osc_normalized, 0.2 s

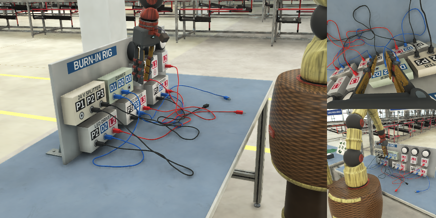R 647 -86 227, 16 -14 -98, 68 73 1, 30. Camera 572 1162 558, 1 -94 -35, -100 1 -4

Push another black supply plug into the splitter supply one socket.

[-0.207, -0.219, -0.081, 0.005, -0.008, -0.287, 0.55]
